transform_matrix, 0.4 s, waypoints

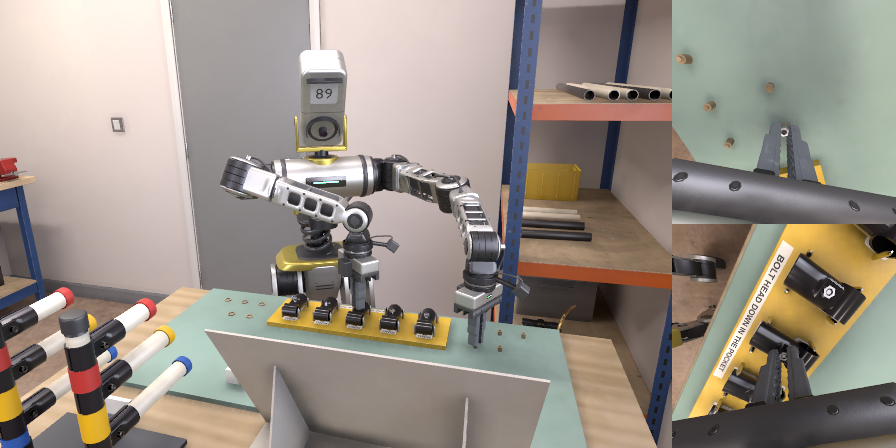R 465 12 70, 0 0 -100, 96 29 0, 9. L 620 234 35, 0 0 -100, 53 -85 0, 9. Base. Camera 1484 -220 582, -94 17 -29, 18 98 -2
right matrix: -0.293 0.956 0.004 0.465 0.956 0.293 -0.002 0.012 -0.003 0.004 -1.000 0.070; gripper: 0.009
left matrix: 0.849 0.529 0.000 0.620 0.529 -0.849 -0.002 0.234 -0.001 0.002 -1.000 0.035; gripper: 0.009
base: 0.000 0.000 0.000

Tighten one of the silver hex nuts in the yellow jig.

right matrix: 0.020 1.000 0.002 0.464 1.000 -0.020 0.005 0.011 0.005 0.002 -1.000 0.071; gripper: 0.024
left matrix: 0.856 0.516 0.000 0.620 0.516 -0.856 -0.002 0.234 -0.001 0.002 -1.000 0.035; gripper: 0.000
